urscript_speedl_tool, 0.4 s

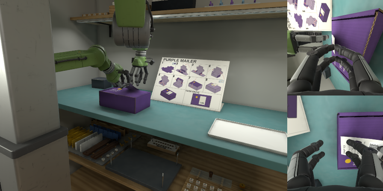R -23 190 1044, -5 100 2, -50 0 -87, 60, tips 18 -38 147, 18 38 147, -18 38 147, -18 -38 147. L -92 181 947, 41 57 71, -28 82 -50, 0, tips 19 3 145, 18 -7 145, -18 -4 145, -18 5 145. Base. Camera 320, 1 25 97, 100 -3 0

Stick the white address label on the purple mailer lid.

speedl(in_tool([-0.031, 0.017, 0.071, -0.01, 0.11, 0.00]), a=5) # right
rq_move(134) # right
set_thumb([0.000, 0.000, 0.000]) # right
set_index([0.000, 0.000, 0.000]) # right
set_middle([0.000, 0.000, 0.000]) # right
set_ring([0.000, 0.000, 0.000]) # right
speedl(in_tool([0.000, 0.024, 0.000, 0.00, 0.00, 0.00]), a=5) # left
rq_move(255) # left
set_thumb([0.000, 0.000, 0.000]) # left
set_index([0.000, 0.000, 0.000]) # left
set_middle([0.000, 0.000, 0.000]) # left
set_ring([0.000, 0.000, 0.000]) # left
set_base([0.000, 0.000, 0.000])
